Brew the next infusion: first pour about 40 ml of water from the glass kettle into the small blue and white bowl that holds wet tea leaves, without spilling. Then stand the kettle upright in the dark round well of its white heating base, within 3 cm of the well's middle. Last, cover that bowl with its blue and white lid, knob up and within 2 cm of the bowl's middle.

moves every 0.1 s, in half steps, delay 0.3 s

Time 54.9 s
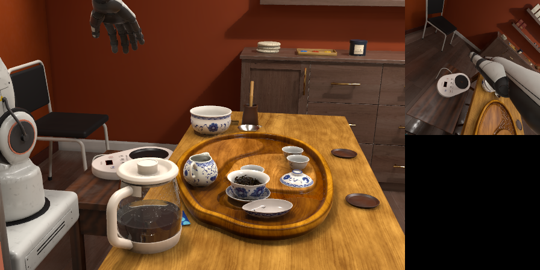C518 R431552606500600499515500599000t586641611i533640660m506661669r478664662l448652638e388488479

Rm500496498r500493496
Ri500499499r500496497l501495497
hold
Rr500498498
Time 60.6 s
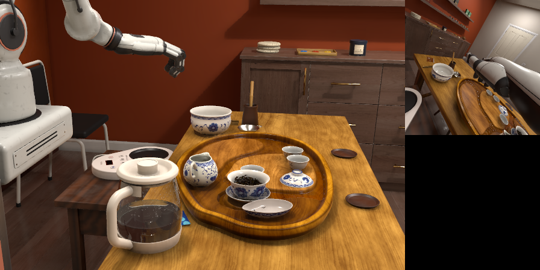C518 R471570600533590529585458533000t592636613i533614649m507620658r481611650l455597630e405438518

R541508425512542484500
R539506419512544484500
R534504415512542482500
R532504409511542480500
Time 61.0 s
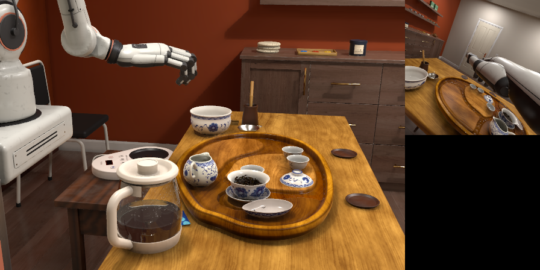C518 R482571585550583526585448501000t592636613i533614649m507620658r481611650l455597630e409442528

R528502405511542480500
R523500404510542478500
R518500398510544478500
R514500398509542476500
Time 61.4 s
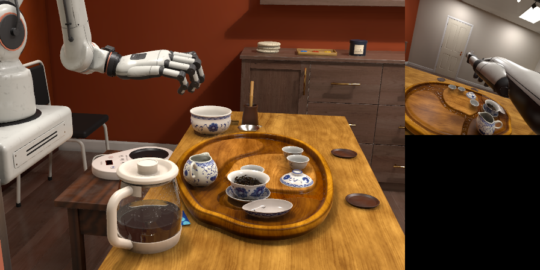C518 R490572566566573516574440470000t592636613i533614649m507620658r481611650l455597630e413447537

R509500393509542476500
R504500391509542476500
R498498392508542474500
R493498391506540473500
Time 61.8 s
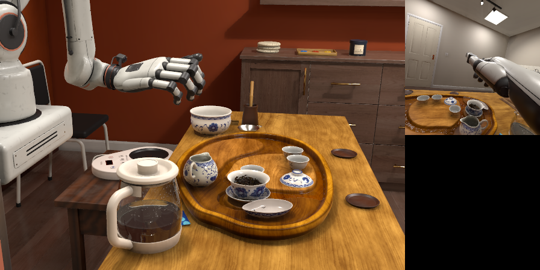C518 R494570543580560499550433445000t592636613i533614649m507620658r481611650l455597630e420455545

R486502390506540473500
R482502390508540473500
R476504392508540473500
R471504395506540473500
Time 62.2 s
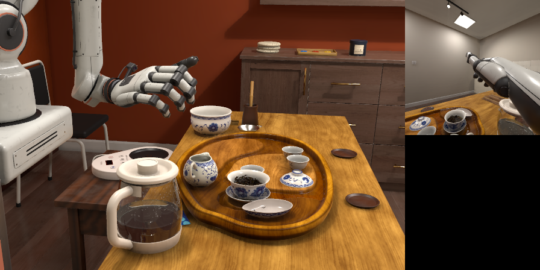C518 R494569518586546479520431430000t592636613i533614649m507620658r481611650l455597630e430464549

R470506408504534474500
R472506423505528476500
R477506443503522483500
R482504460501516488500
